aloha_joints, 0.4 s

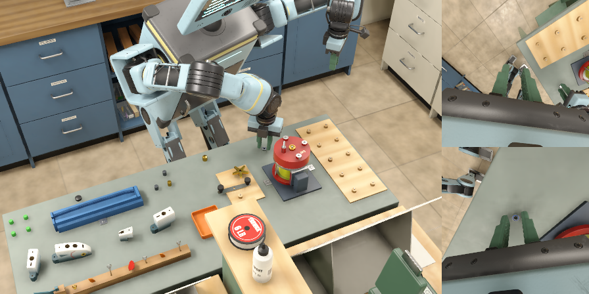R joints 145 -2 -126 111 -69 48 151, 363 23 16, -1 0 -100, 82 57 0, 23. L joints 144 71 -92 125 -68 105 -96, 368 327 220, 0 0 -100, 47 -88 0, 23. Torso joints 411. Base. Camera 1381 -948 1424, -56 43 -71, 62 78 -2
[2.515, 1.242, -1.603, 2.183, -1.187, 1.829, -1.667, 0.21, 2.534, -0.041, -2.199, 1.943, -1.208, 0.836, 2.642, 0.20, 0.411, 0.000, 0.000, 0.000]

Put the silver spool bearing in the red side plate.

[2.515, 1.242, -1.603, 2.182, -1.187, 1.829, -1.667, 0.21, 2.523, -0.050, -2.211, 1.938, -1.223, 0.823, 2.650, 0.20, 0.411, 0.000, 0.000, 0.000]
